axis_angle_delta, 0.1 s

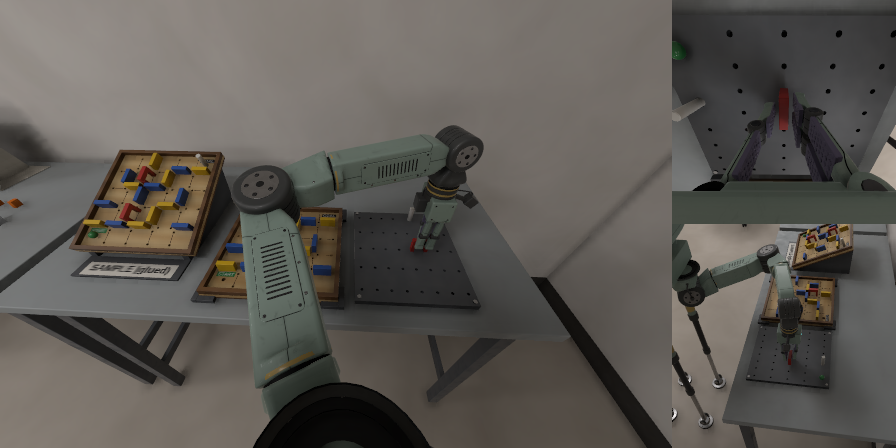R 677 -200 61, 1 0 -100, -100 0 -1, 22. Base. Camera 240 5 495, 74 4 -67, 6 -100 0

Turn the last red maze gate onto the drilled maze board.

position: 0.0 0.0 0.0; gripper: 0.0
base: 0.0 0.0 0.0
